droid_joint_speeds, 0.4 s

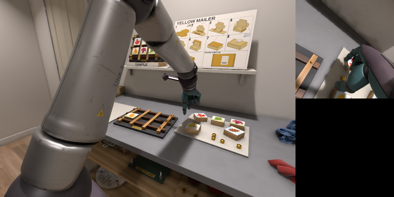R joints 7 27 12 89 -2 29 -7, 642 47 902, 0 -1 -100, 99 17 -1, 40, tips 15 9 124, 15 84 126, 7 43 74, -10 40 66, -22 40 59. Torso joints 529. Base. Camera 46 -220 1153, 71 64 -30, 67 -75 -1

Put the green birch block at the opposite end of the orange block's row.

[0.42, 0.43, 0.19, -0.66, 0.05, 0.29, -0.37, 0.59, 0.000, 0.000, 0.000, 0.000, 0.000, 0.000, 0.000, 0.000, 0.000, 0.000, 0.000, 0.000, 0.000, 0.000, 0.000, 0.000, 0.000, 0.000, 0.000]
